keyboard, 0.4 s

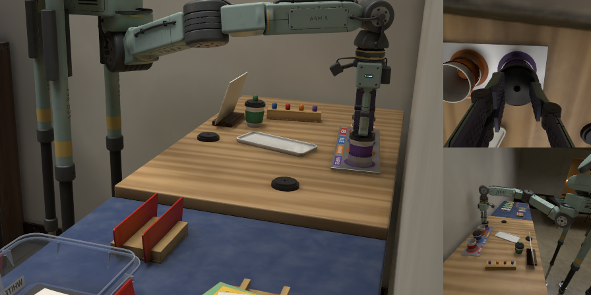R 333 346 1287, 1 100 0, -21 0 -98, 30. Base. Camera 445, 1 30 95, 100 -3 0

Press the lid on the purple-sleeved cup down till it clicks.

> a18 r28 s14 z39
